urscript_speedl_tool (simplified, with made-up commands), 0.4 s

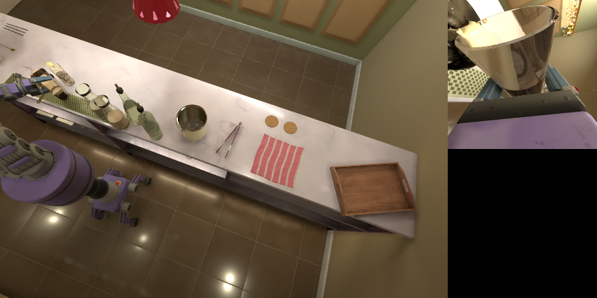R -990 1109 811, 78 29 55, 29 -95 9, 80. Base. Camera 1339, 5 94 34, 100 -5 0

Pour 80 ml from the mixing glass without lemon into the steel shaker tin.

speedl(in_tool([0.000, 0.000, 0.000, 0.00, 0.00, 0.00]), a=5)
rq_move(63)
set_base([0.000, 0.000, 0.000])
